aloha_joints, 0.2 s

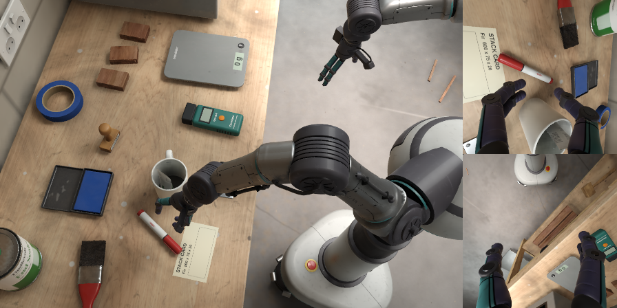R joints 143 -4 47 79 -25 -73 -40, 325 10 1079, 0 0 -100, 0 100 0, 83, tips 0 -50 96, 8 49 97, -8 49 97. L joints 151 25 -38 101 141 15 26, 297 496 986, 23 46 -86, 77 45 45, 32, tips 0 22 96, 8 -21 97, -8 -21 97. Torso joints 328. Camera 19 583 1848, 33 -29 -90, -60 -80 4
[2.630, 0.436, -0.664, 1.768, 2.459, 0.255, 0.449, 0.38, 0.000, 0.022, 0.096, 0.008, -0.021, 0.097, -0.008, -0.021, 0.097, 2.502, -0.062, 0.828, 1.384, -0.438, -1.282, -0.699, 1.00, 0.000, -0.050, 0.096, 0.008, 0.049, 0.097, -0.008, 0.049, 0.097, 0.328]

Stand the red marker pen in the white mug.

[2.644, 0.494, -0.645, 1.711, 2.518, 0.357, 0.497, 0.39, 0.000, 0.023, 0.096, 0.008, -0.021, 0.097, -0.008, -0.021, 0.097, 2.502, -0.062, 0.828, 1.384, -0.438, -1.282, -0.700, 1.00, 0.000, -0.050, 0.096, 0.008, 0.049, 0.097, -0.008, 0.049, 0.097, 0.328]
